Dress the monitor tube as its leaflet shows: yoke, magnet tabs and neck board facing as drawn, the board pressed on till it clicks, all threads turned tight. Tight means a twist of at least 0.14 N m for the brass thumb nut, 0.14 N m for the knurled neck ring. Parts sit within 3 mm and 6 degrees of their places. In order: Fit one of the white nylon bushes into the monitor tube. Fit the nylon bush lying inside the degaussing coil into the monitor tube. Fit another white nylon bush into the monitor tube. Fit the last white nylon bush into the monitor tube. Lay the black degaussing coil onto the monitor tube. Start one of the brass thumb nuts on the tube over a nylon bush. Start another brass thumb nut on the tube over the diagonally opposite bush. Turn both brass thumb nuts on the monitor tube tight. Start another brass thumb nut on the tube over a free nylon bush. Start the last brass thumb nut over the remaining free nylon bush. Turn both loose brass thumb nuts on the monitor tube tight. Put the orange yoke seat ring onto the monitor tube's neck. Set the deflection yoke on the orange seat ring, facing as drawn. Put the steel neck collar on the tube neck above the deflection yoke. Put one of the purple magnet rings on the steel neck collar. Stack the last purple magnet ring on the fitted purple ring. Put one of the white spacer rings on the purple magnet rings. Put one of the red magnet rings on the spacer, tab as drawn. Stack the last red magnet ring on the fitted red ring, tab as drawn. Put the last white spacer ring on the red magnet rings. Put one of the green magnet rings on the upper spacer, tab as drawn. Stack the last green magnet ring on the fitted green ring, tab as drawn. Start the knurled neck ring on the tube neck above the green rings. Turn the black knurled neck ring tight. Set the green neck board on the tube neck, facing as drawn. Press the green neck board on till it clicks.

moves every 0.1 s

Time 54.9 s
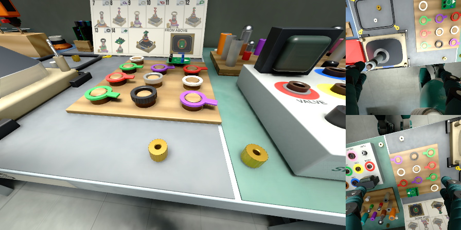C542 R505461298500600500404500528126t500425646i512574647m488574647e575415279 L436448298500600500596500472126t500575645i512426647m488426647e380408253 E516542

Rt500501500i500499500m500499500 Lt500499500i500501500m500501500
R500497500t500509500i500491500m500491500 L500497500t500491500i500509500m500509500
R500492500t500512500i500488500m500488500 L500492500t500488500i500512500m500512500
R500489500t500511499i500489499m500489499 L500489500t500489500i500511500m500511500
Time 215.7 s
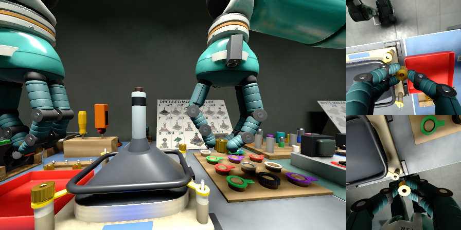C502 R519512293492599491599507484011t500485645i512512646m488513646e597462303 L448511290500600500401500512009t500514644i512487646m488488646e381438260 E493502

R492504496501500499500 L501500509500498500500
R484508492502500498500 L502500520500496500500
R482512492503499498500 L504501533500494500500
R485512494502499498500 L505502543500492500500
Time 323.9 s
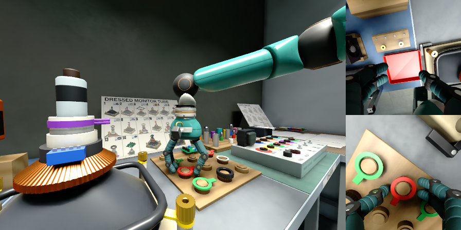C502 R509543331500600500406500535049t500467646i512533647m488533647e579466311 L410492278500600500596500528053t500536645i512466646m488465647e365449221 E493502

Rm500495500
Rt500505500i500494500m500495500
Rt500505500i500495500m500495500
Rt500503499i500498499m500499499
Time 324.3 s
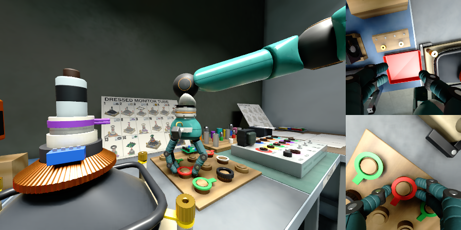C502 R510543331500600500406500535039t500471646i512528647m488528647e579466311 L410492278500600500596500528053t500536645i512466646m488465647e365449221 E493502

Rt500506498i500496499m500497499
Rt500509497i500494498m500495498
Rm500494499
Rt500509498i500492498m500493499
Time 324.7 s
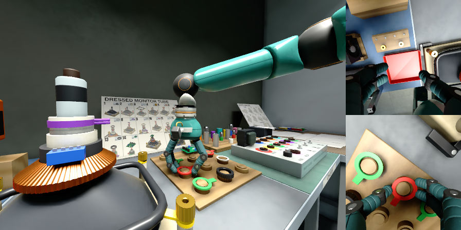C502 R510543331500600500406500535038t500473645i512528647m488528646e579466311 L410492278500600500596500528053t500536645i512466646m488465647e365449221 E493502

Rt500508498
hold
hold
R500491500e501493499
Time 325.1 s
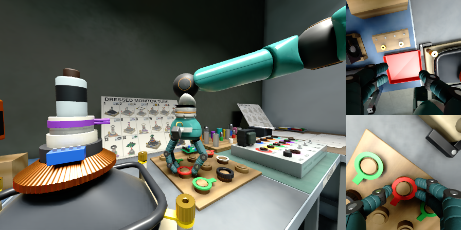C502 R510542331500600500406500535038t500473645i512528646m488527646e579466311 L410492278500600500596500528053t500536645i512466646m488465647e365449221 E493502

R500482499500497500500e499488499
R498476498500487500500e501486498
R496474495500475500500
R493470491500467500500
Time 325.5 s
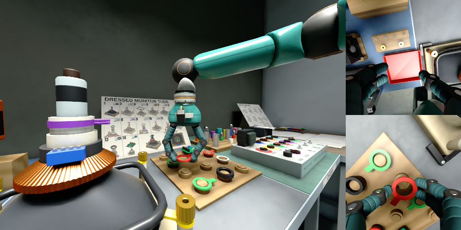C502 R508532330500600500400500510038t500473645i512528646m488527646e579460310 L410492278500600500596500528053t500536645i512466646m488465647e365449221 E493502

R490469488500463499500
R488469487500462499500
R487470485500462500500e490485499
R487471484500462500500e491486499
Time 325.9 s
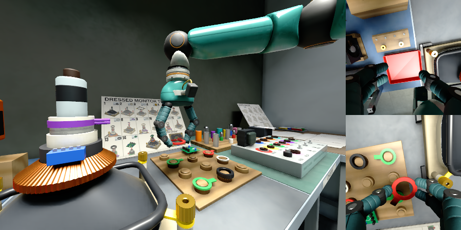C502 R503518324500600500411500454038t500473645i512528646m488527646e576455310 L410492278500600500596500528053t500536645i512466646m488465647e365449221 E493502

R486471484500462500500e490487499
R486472483500462500500
R485473483500462500500
R484474482500462499500
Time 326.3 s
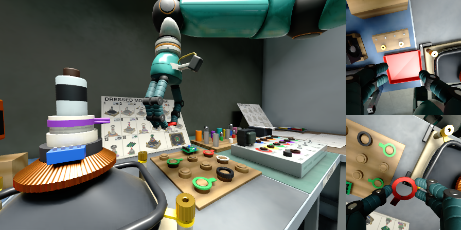C502 R497506316500600500450500413038t500473645i512528646m488527646e572450309 L410492278500600500596500528053t500536645i512466646m488465647e365449221 E493502

R484475482500462499500e483491500
R484475481499462500500e484490499
R483476480499462500500e481491499
R482477479500462500500e480492499
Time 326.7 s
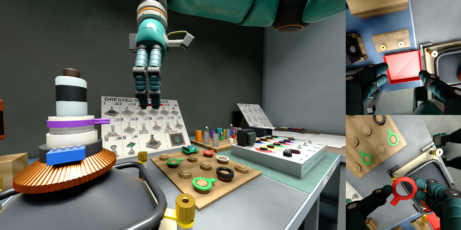C502 R489495308500600500506500400037t500473645i512528646m488527646e564446309 L410492278500600500596500528053t500536645i512466646m488465647e365449221 E493502

R482478479500462500500e479491498
R481480478500462500500
R480482477500462500500
R479485476500462500500
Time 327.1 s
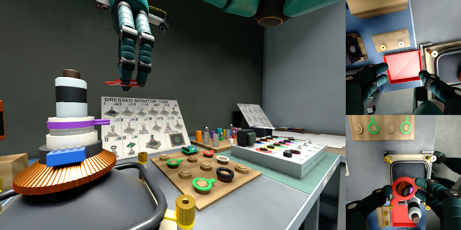C502 R480487298500600500560500420037t500473645i512528646m488527646e554443308 L410493278500600499596500528053t500536645i512466646m488465647e365449221 E493502

R479489476500463500500e475496496
R480493477500466500500
R481497479500471500500
R484502482500483500500
